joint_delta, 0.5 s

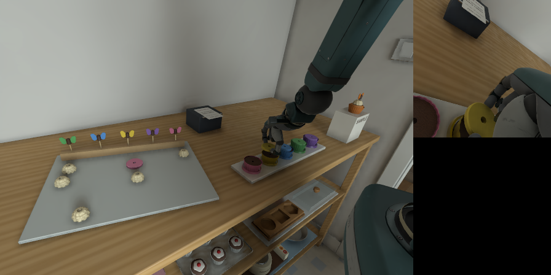R joints 56 25 137 -18 0, 316 -352 880, 0 0 -100, 56 -83 0, 26, tips 16 19 107, 16 75 108, 6 44 65. Torso joints 636. Base. Camera 268 265 1213, 36 -81 -47, -90 -44 7

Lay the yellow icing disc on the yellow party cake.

R514510497494496485t500503499i500496499m500500500 B500500500
